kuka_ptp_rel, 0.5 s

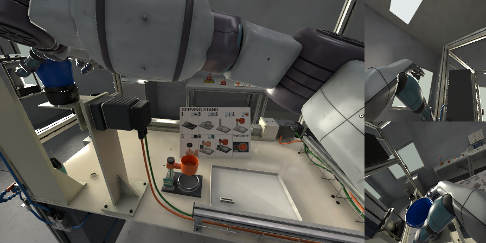R joints 134 -3 -75 101 47 -81 143, 600 428 543, 22 81 -55, 96 -27 -1, 119, tips 22 -13 152, 30 129 154, 5 130 155. L joints 139 119 -40 135 -125 72 -98, 294 620 769, 93 27 -25, 0 -68 -73, 119, tips 21 14 152, 30 -130 154, 6 -130 154. Torso joints 428. Base. Head 10 27. Camera 230 16 601, 88 15 -45, 17 -98 0

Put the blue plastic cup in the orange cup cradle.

R: PTP_REL {A1 1.25, A2 -0.22, A3 -1.48, A4 -0.66, A5 0.65, A6 1.37, A7 1.03}
L: PTP_REL {A1 0.02, A2 0.00, A3 0.06, A4 -0.09, A5 0.06, A6 -0.02, A7 -0.06}
